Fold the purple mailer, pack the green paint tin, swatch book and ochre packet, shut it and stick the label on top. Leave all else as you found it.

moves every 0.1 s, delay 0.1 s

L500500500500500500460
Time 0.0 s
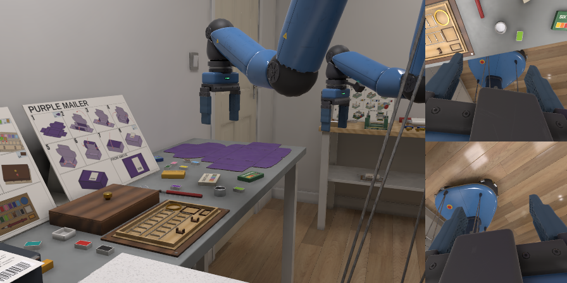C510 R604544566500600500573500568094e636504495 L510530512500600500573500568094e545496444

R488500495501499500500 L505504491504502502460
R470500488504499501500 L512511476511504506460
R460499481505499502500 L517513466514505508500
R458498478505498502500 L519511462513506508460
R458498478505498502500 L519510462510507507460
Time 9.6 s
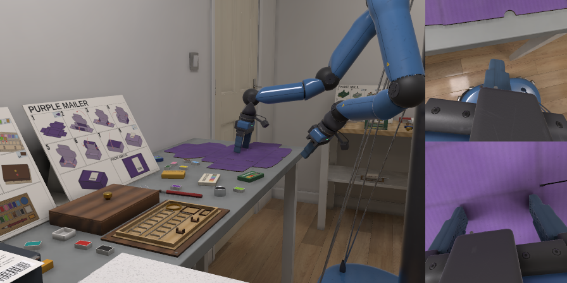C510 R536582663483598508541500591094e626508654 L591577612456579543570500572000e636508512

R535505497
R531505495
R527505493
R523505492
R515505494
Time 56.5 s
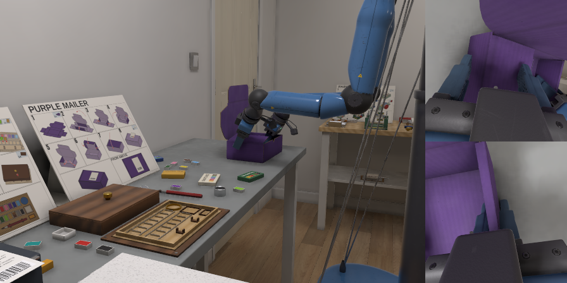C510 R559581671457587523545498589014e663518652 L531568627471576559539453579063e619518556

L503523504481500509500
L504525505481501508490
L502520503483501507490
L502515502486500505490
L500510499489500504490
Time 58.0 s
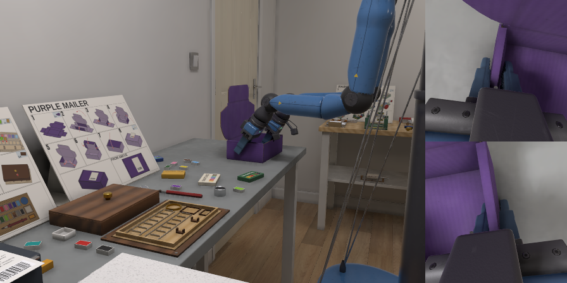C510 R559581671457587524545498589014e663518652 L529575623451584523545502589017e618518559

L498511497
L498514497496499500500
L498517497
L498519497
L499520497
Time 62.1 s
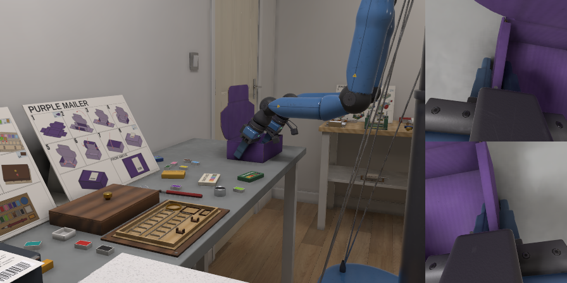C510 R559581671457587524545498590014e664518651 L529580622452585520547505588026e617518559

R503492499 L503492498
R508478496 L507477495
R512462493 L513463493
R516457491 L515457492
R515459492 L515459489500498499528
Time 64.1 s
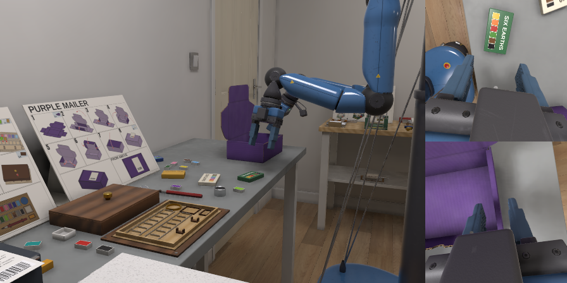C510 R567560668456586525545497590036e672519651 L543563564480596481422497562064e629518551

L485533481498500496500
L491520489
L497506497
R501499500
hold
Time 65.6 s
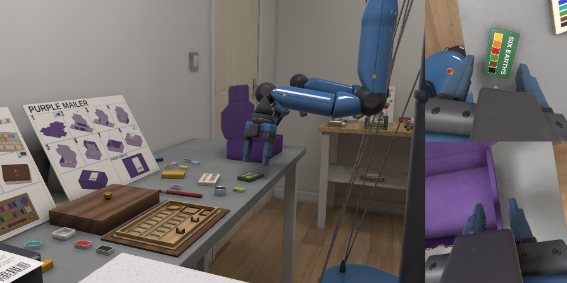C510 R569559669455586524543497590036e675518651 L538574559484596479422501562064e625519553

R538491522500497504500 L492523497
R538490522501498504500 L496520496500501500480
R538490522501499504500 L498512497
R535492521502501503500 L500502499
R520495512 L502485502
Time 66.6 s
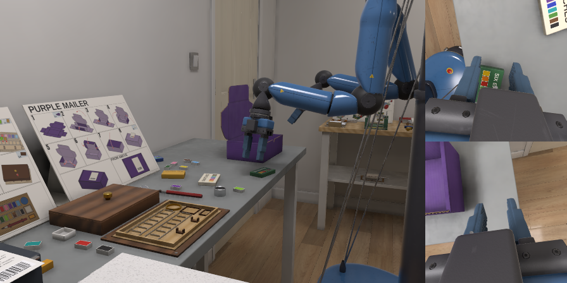C510 R591554683447582524541499591033e697514641 L537564559483597480423500564044e624519553

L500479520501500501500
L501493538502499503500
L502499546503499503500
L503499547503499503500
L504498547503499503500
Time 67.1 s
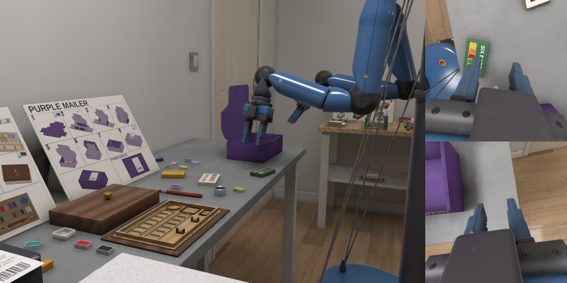C510 R591554683448582524541499591033e697514641 L538558578479596483422494563044e621518555

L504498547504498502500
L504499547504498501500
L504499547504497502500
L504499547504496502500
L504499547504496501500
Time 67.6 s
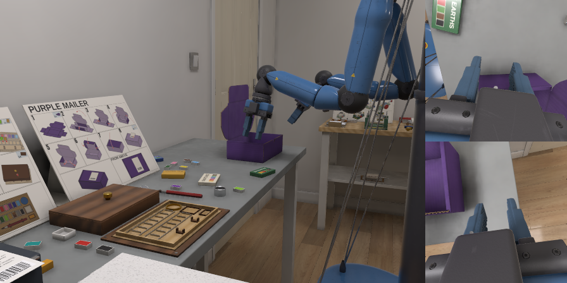C510 R591554683448582524541499591033e697514641 L540557605476596488419487558044e614517562

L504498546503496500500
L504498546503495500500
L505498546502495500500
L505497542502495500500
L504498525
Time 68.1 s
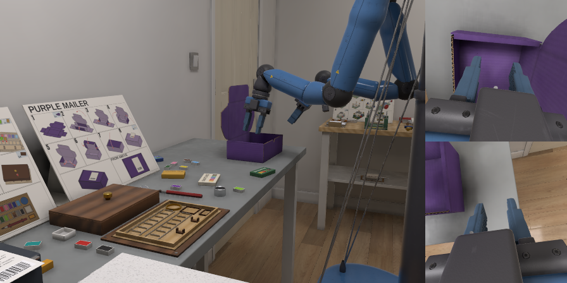C510 R591554683448582524541499591033e697514641 L542556630476597489414485549044e606513576

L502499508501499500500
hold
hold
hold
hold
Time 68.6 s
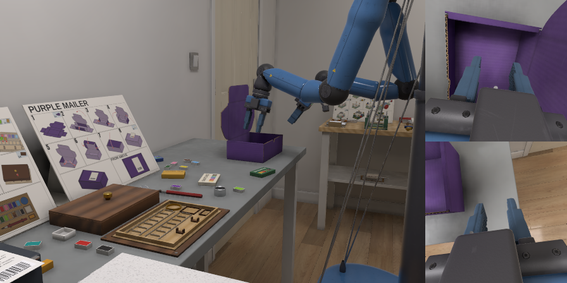C510 R591554683448582524541499591033e697514641 L543556632477597490414484548044e606513577

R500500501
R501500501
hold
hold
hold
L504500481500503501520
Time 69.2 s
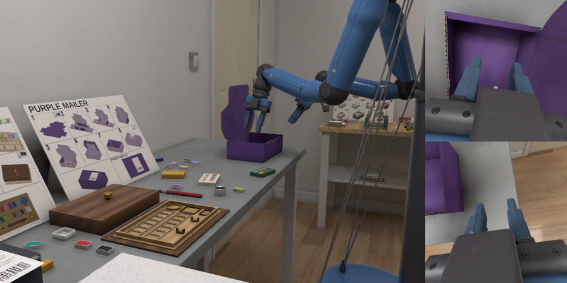C510 R592554683448582524541499591033e697514641 L543556632477597490414484548044e606513577

L509501461500507502500
L512501453499508502500
L513499453499507501500
L513499454498506500500
L512500455496505500500
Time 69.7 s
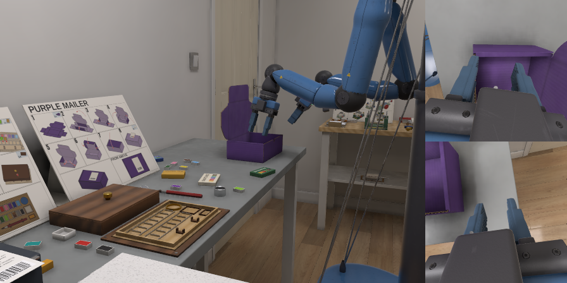C510 R592554683447582524541499591033e697514641 L548556611473596492421483558064e620518558

L512500455496504500500
R500500501 L513500454496504499500
L513500454495503498500
L511502456495502498500
L501515465495501497500
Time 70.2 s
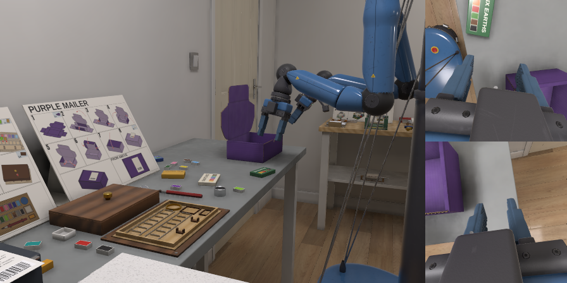C510 R592554683448582524541499591033e697514641 L555556585474596487425489565064e635518546

L489529475496499495500
L482535481496498494500
L483534483496498495500
L490520489
hold
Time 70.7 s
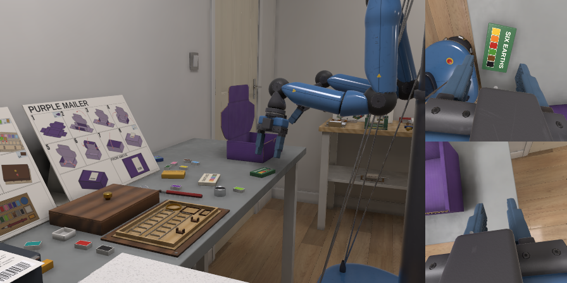C510 R591554683448582524541499591033e697514641 L550572572483597480424500565064e632518550

L501500500500500500500
hold
L499501501
L496510500
L494520498500499500500
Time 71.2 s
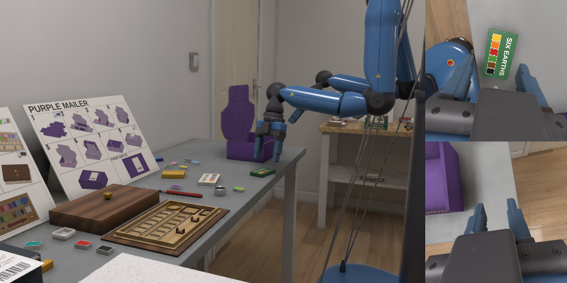C510 R592554683447582524541499591033e697514641 L549573572483597480424500565064e631518550

L494523497
L495521496
L498512497
hold
L501500500
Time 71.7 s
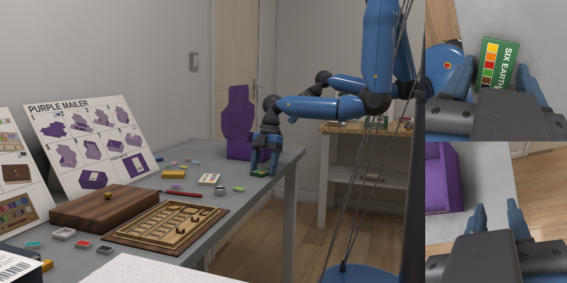C510 R592554683448582524541499591033e697514641 L547582571484597480423500564064e630518551

L501500500500500500480
hold
hold
hold
hold
hold
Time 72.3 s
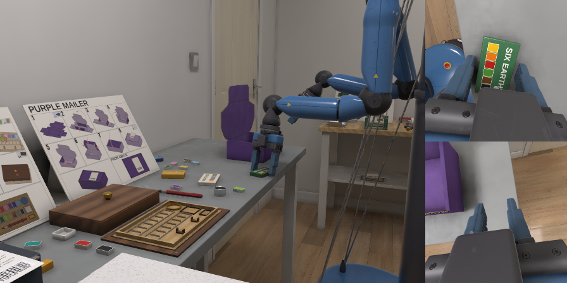C510 R592554683448582524541499591033e697514641 L547582571484597480423500564050e630518551

hold
hold
L500497501
L502485503
L504471505
L504465505500500501500
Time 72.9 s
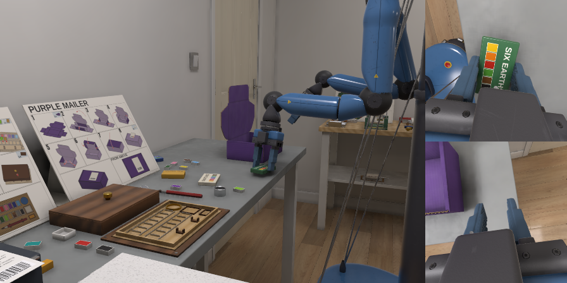C510 R592554683448582524541499591033e697514641 L548576572483597480423500564049e630518550

L503465503
L501465501501500502500
L500467501501501502500
L500480500
hold
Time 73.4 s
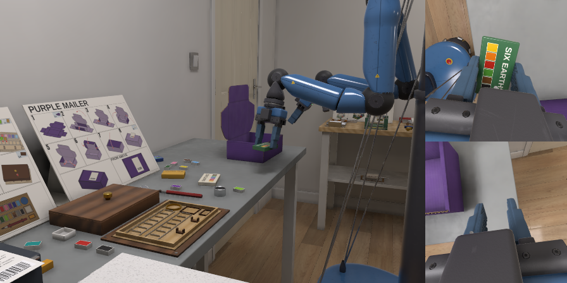C510 R592554683448582524541499591033e697514641 L549559573480596482424497565049e631518550

L499499500
hold
L500500504500500501500
L497499523502499502500
L494498543504499503500
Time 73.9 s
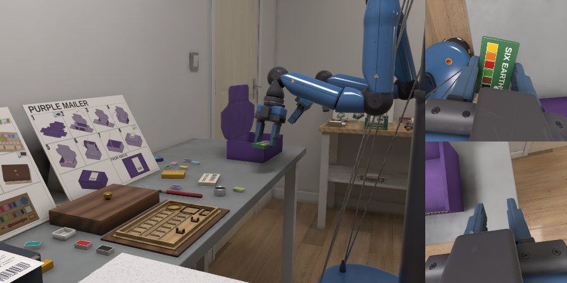C510 R592554683448582524541499591033e697514641 L548559577479596482423495564049e629518551

L494497553504498503500
L495497555505497503500
L495497555505497502500
L495497553505496501500
L496497553505495501500
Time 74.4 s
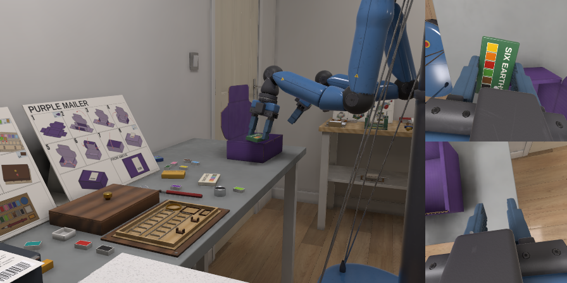C510 R592554683448582524541499591033e697514641 L545557607476596488420487559049e616518561

L496497553504494501500
L496496553503493500500
L497496550502493499500
L498498530501495500500
L499499509
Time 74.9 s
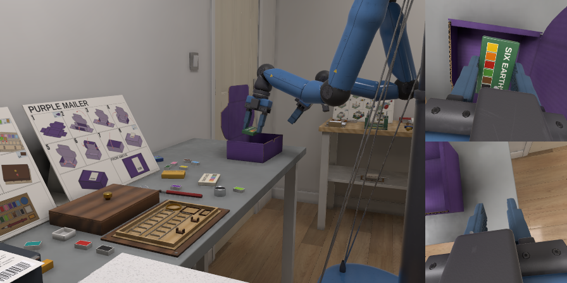C510 R592554683448582524541499591033e697514641 L543556632476597489414485548049e606513577

L500499499501500500500
L501499498
L501503499
L500521499497499497500
L500539499494498494500
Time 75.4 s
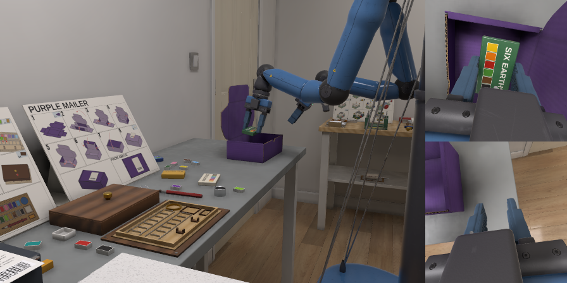C510 R592554683447582524541499591033e697514640 L543560632478597488413487548049e605513577

L500546499492498493500
L500544500492498493500
L500534500
L501522500499499499514
L501510499
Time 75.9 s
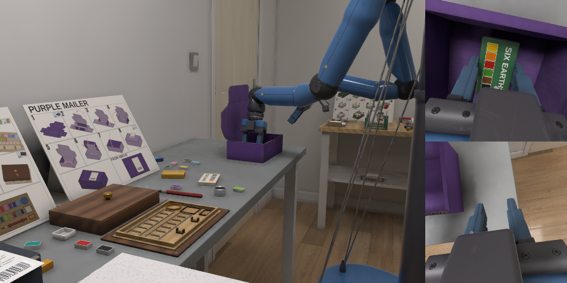C510 R591554683448582524541499591033e697514641 L543581632488596476411500545049e599509585

hold
hold
hold
hold
hold
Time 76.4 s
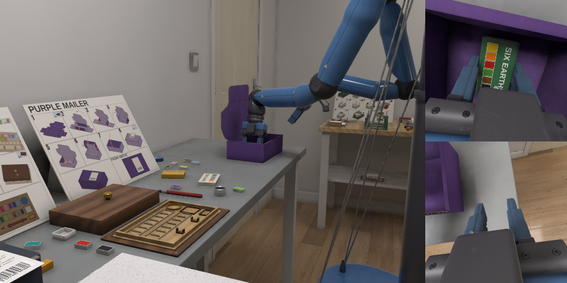C510 R592554683448582524541499591033e697514640 L543581632488597477411500545052e599509585

hold
L501497500
L501485500501501500500
L500471500502501501500
L500465500503501503500
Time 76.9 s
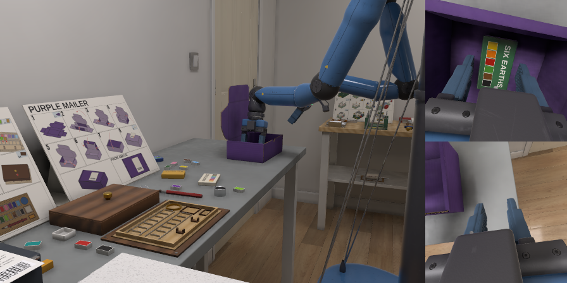C510 R592554683448582524541499591033e697514641 L543575632487597479411499546063e601510583

L500465500504501504500
L500465500505502505500
L498467496506501505507
L488479481504498503500
L478493465501496501500
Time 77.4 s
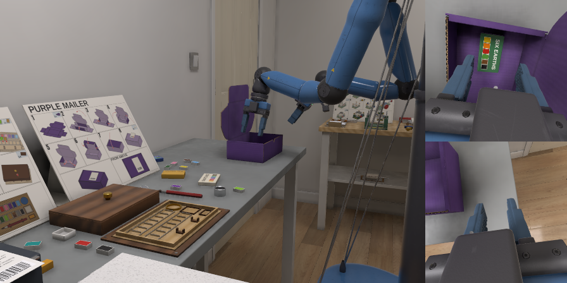C510 R592554683447582524541499591033e697514641 L541557628479597488412487546063e605513576

L474499457499494501500
L474499456499493501500
L475499456499494500500
L475498456498494500500
L475498457498493500500
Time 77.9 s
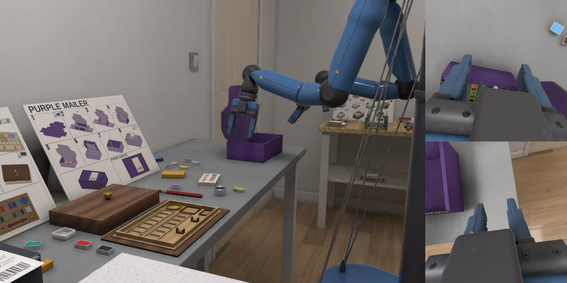C510 R592554683448582524541499591033e697514640 L527557604481597484408487536070e603514568

L475498457498493499500
L475499456498493498500
L476499456498494498500
L476499456497494498500
L476498457497494498500
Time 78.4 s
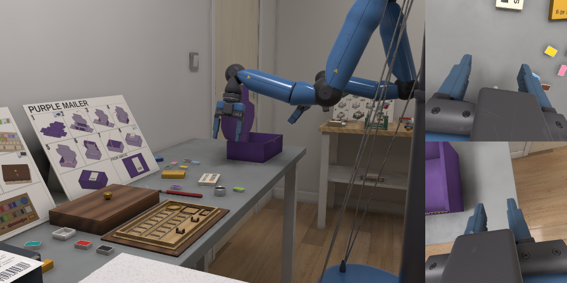C510 R592554683448582524541499591033e697514640 L513556579487597478403492524070e595512564

L477498456498494497500
L479500457498495497500
L486514464498497497500
L493529471499498498500
L496535474499499498500
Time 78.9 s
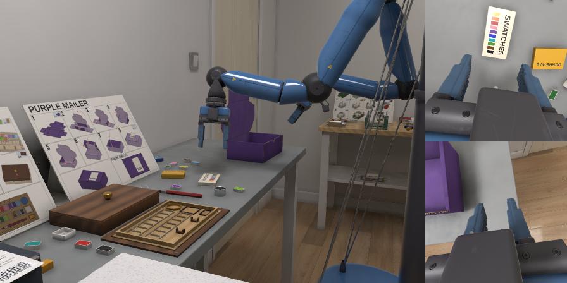C510 R592554683448582524541499591033e697514640 L504563558494597475401498516070e586509559

L497532477
L498519487500500500500
L499506496
L500500500500500500500
hold
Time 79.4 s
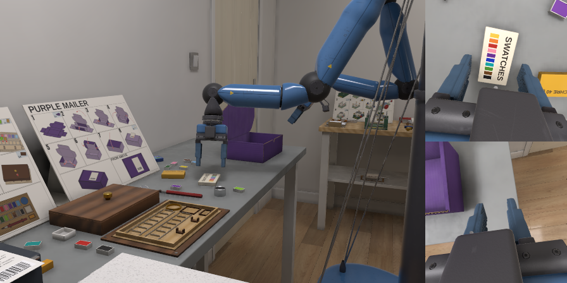C510 R592554683448582524541499591033e697514641 L503572551496597475401500516070e584509557

L500501500
L499510499
L498520498500501500500
L498523496
L498521495
